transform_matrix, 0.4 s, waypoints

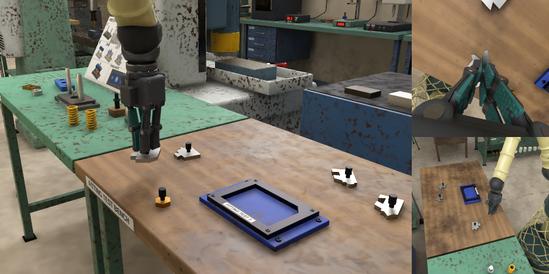R 585 -236 85, 0 0 -100, 0 -100 0, 9. Camera 11 -863 406, 73 59 -35, 63 -78 -1
matrix: 1.000 -0.001 -0.002 0.585 -0.001 -1.000 -0.001 -0.236 -0.002 0.001 -1.000 0.085; gripper: 0.009

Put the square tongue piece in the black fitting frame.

matrix: 0.940 0.342 0.000 0.600 0.342 -0.940 -0.008 -0.393 -0.003 0.008 -1.000 0.110; gripper: 0.000
